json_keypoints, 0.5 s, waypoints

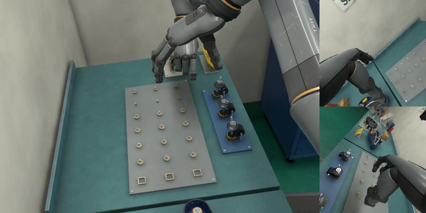R 483 -166 165, 0 1 -100, 13 99 1, 28, tips 17 16 108, 27 77 109, 6 44 75, -13 40 67. L 497 91 369, 0 0 -100, -100 0 0, 96, tips 17 13 122, 29 -106 123, 6 -107 125, -18 -107 121. Camera 516 642 753, 7 -75 -66, -100 -1 -8
{"right": {"points": [482.5, -166.7, 284.6, 479.5, -189.8, 164.4, 485.7, -142.1, 164.7], "thumb": [17.2, 15.8, 107.9], "index": [26.7, 77.0, 108.7], "middle": [5.6, 43.9, 74.7], "ring": [-13.1, 40.4, 66.5]}, "left": {"points": [496.9, 91.4, 488.9, 438.9, 91.4, 368.9, 554.9, 91.5, 368.9], "thumb": [16.9, 12.7, 122.0], "index": [29.1, -106.0, 123.5], "middle": [5.6, -106.9, 124.6], "ring": [-18.0, -107.0, 121.0]}}

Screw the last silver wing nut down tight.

{"right": {"points": [447.2, -206.1, 245.8, 445.0, -223.8, 125.7, 449.7, -187.1, 125.9], "thumb": [17.3, 21.7, 107.3], "index": [26.2, 67.8, 109.1], "middle": [5.6, 43.9, 75.6], "ring": [-13.2, 40.3, 66.6]}, "left": {"points": [497.1, 91.6, 488.8, 439.1, 91.5, 368.8, 555.1, 91.6, 368.8]}}
